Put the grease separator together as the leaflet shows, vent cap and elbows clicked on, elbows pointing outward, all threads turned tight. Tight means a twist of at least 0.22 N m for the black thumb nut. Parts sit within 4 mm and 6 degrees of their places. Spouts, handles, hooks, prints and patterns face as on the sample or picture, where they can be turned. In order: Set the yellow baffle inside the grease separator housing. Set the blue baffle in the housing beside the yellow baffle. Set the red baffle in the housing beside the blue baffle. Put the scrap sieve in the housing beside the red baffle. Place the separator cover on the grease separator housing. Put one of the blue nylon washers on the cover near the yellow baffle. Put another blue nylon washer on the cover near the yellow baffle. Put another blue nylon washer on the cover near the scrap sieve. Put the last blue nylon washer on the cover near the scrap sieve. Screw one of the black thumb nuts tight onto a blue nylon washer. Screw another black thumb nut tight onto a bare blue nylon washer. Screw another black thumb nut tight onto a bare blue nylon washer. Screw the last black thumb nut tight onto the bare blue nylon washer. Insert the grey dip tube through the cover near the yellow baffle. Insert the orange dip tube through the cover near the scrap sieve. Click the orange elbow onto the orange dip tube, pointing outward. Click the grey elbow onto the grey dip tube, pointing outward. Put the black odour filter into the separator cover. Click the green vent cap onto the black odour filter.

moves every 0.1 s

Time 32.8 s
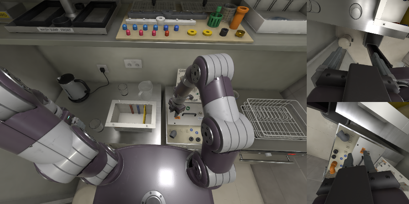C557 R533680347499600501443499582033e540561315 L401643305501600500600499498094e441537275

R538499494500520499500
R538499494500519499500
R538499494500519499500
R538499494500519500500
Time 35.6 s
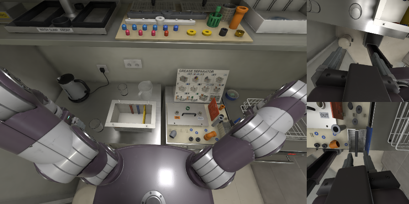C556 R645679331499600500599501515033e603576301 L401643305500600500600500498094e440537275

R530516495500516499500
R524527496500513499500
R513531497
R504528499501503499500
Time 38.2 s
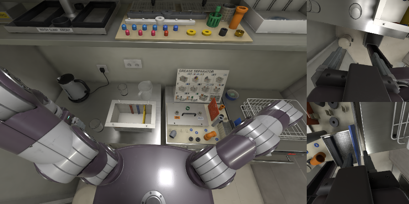C556 R655708328500600500600500495033e613602302 L401643305500600500600500498094e440537275

R499514499
R499504499
hold
hold
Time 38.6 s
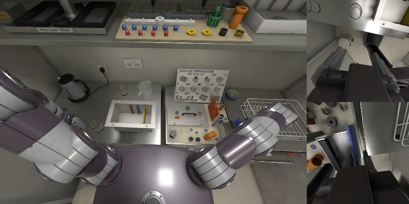C556 R655712328500600500600500496033e613605302 L401643305500600500600500498094e440537275

hold
R499499500500500500466
hold
hold
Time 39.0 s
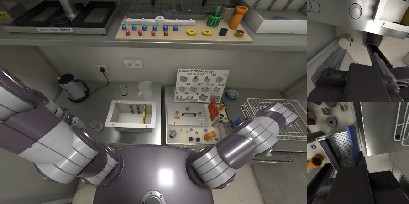C556 R655712328500600500600500496008e613605302 L401643305500600500600500498094e440537275

hold
hold
hold
R499488499
R499476499
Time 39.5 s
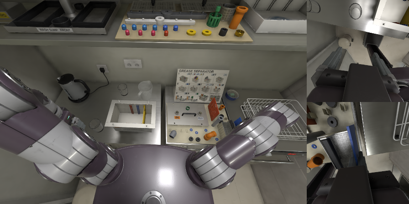C557 R655709328500600500600500496007e613604302 L401643305500600500600500498094e440537275

R499467499
R499463499
R499455500
R498448500
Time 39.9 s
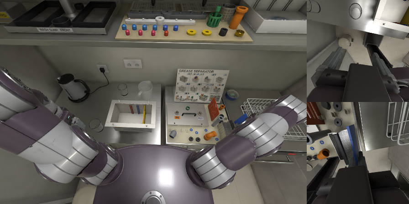C556 R655695328500600500600500495007e611591301 L401643305500600500600500498094e440537275

R489446501
R478450502
R463460503
R453469505
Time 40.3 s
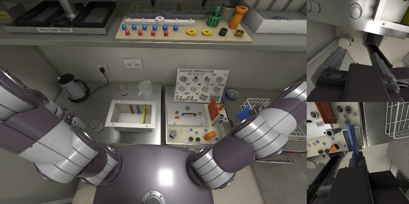C556 R647675329501600500600499495007e602574299 L401643305500600500600500498094e440537275

R447478505
R445484505
R444489506
R444492506
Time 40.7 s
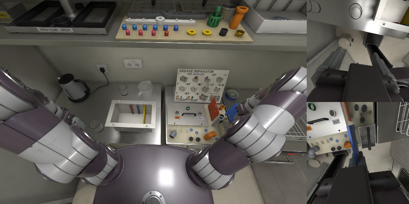C556 R622668332501600500600499495007e589561299 L401643305500600500600500498094e440537275

R443492506
R443492506
R443492505e470483503 Le500501500
R443492505
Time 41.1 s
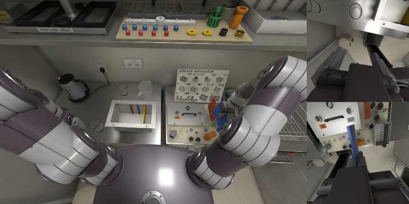C556 R599665334501600500600499495007e576554300 L401643305500600500600500498094e440537275

R444492506
R444493506
R444493506
R443492506
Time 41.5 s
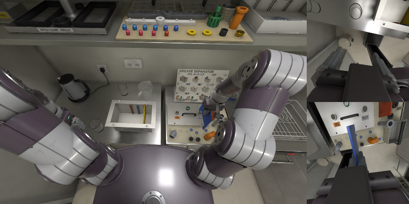C556 R576662337501600500600499495007e563549299 L401643305500600500600500498094e441537275

R443492506
R444493506
R444493506
R444492506
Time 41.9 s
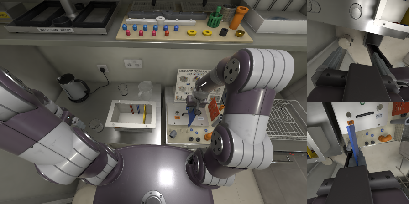C556 R552659340501600500600499495007e551547298 L401643305500600500600500498094e441537275

R444492506
R444493506
R444493506
R444493506
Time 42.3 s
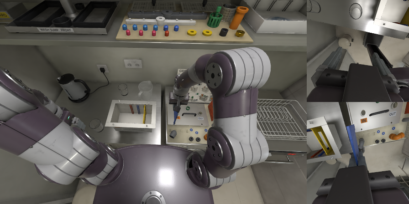C556 R529656342501600500600499495007e540547298 L401643305500600500600500498094e441537275

R444493506
R444493506
R444492507
R444492507
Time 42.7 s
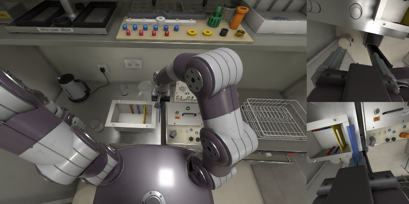C556 R506653345501600500600499495007e530549300 L401643305500600500600500498094e441537275

R444493506499500501500
R444494506
R444495506
R445498506
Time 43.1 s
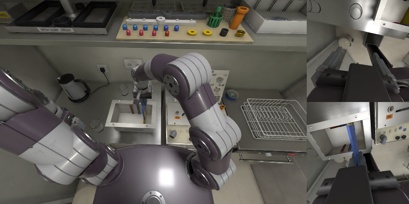C556 R486651347501600499600499495007e519554302 L401643305500600500600500498094e441537275

R451509505
R459519504
R475526502
R490526500
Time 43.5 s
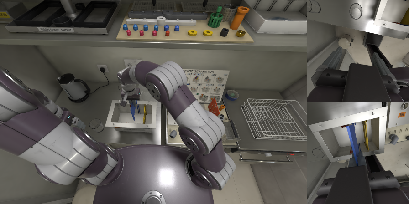C557 R469659349501600499600499495007e508563307 L402643305500600500600500498094e442537274

R499517499
hold
hold
hold
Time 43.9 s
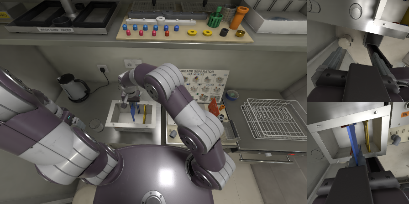C556 R468662349500600499600500495007e507565308 L401643305500600500600500498094e441537275

hold
hold
R502500499
hold
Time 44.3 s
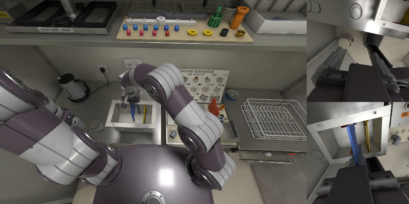C557 R469662349500600499600500495007e507565308 L401643305501600500600499498094e441537275

hold
R502499499
hold
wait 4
R502504499501499500500
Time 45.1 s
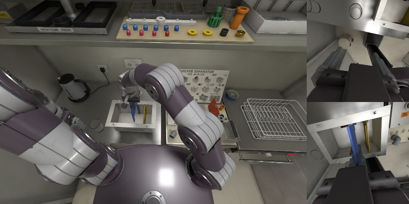C557 R469662349500600499600500495007e507565308 L401643305500600500600499498094e441537275

R502509500
R502510499
R501507499501500501500
R501506499
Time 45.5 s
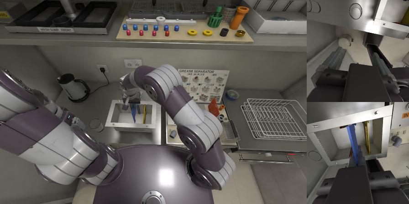C557 R469666349500600500600500496007e506567309 L401643305500600500600499498094e441537274

R501506499
hold
hold
hold
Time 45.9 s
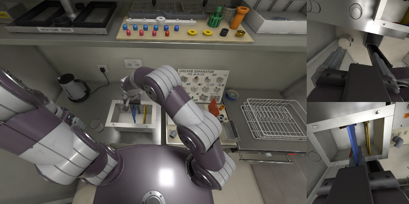C557 R469668350500600501600500496007e506568309 L401643305500600500600500498094e441537275

R501513499
R502528499
R502539499
R501542500
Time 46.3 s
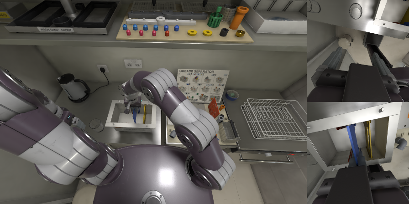C556 R469676350500600500600500496007e504574312 L401643305500600500600500498094e441537275

R501544499
R501543499
R501538498
R502532498
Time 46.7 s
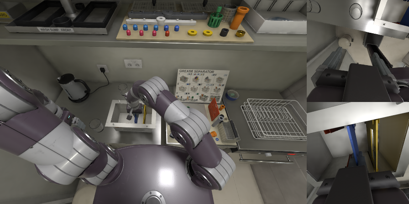C557 R469695350500600500600500496007e500587316 L401643305500600500600500498094e441537274

R501523498
R501515499
R501507499
hold
